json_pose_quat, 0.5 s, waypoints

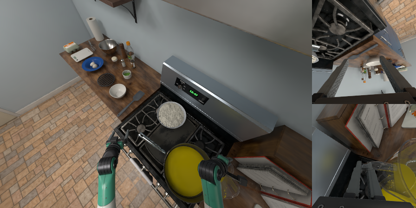R 213 -381 230, 3 -76 -65, -75 41 -52, 13. L 449 200 162, 73 0 -68, 0 100 0, 80. Base. Camera 264 -8 841, 47 -6 -88, -12 -99 0
{"right": {"position": [0.213, -0.381, 0.230], "rotation": [0.159, 0.381, -0.825, 0.386], "gripper": 0.013}, "left": {"position": [0.449, 0.200, 0.162], "rotation": [0.399, 0.002, 0.917, -0.001], "gripper": 0.080}, "base": [0.000, 0.000, 0.000]}

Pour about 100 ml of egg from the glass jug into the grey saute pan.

{"right": {"position": [0.106, -0.467, 0.200], "rotation": [0.263, 0.361, -0.857, 0.255], "gripper": 0.000}, "left": {"position": [0.449, 0.199, 0.162], "rotation": [0.400, 0.001, 0.917, 0.000]}}
